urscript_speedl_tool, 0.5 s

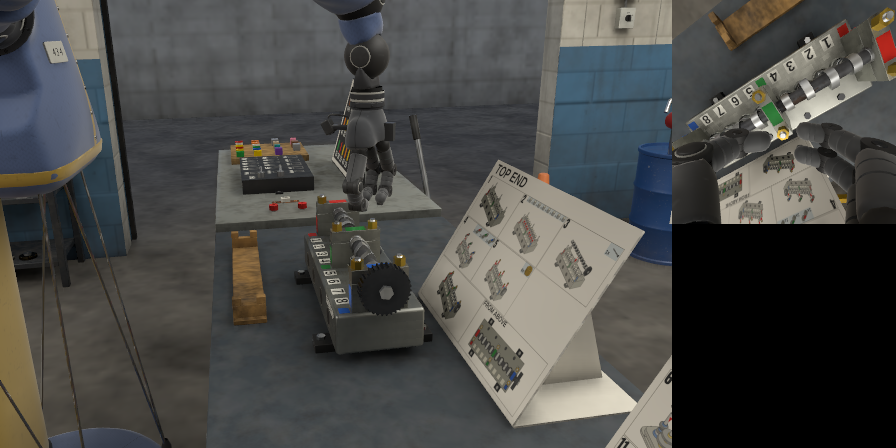R 53 316 1057, 1 100 0, 42 -1 91, 28, tips 0 -27 159, 15 24 160, -15 24 160. Base. Camera 513, -1 31 95, 100 2 0

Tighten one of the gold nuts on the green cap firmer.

speedl(in_tool([-0.001, 0.000, 0.039, 0.00, 0.00, 0.00]), a=5)
rq_move(211)
set_thumb([0.000, 0.000, 0.000])
set_index([0.000, 0.001, 0.000])
set_middle([0.000, 0.001, 0.000])
set_base([0.000, 0.000, 0.000])
